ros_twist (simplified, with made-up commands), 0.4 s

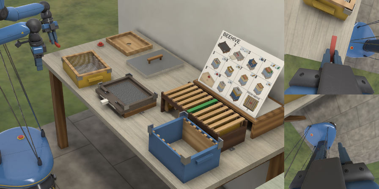R 213 -227 238, 0 0 -100, 1 -100 0, 40. L 392 284 107, 13 -38 -92, -95 -31 0, 13. Base. Camera -41 -2304 1381, 31 78 -54, 93 -36 1

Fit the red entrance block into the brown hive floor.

right_twist: {linear: {x: 0.000, y: 0.000, z: 0.000}, angular: {x: 0.00, y: 0.00, z: 0.00}}
right_gripper: {position: 0.040}
left_twist: {linear: {x: 0.000, y: 0.001, z: 0.027}, angular: {x: 0.00, y: 0.00, z: 0.00}}
left_gripper: {position: 0.000}
cmd_vel: {linear: {x: 0.000, y: 0.000}, angular: {z: 0.000}}
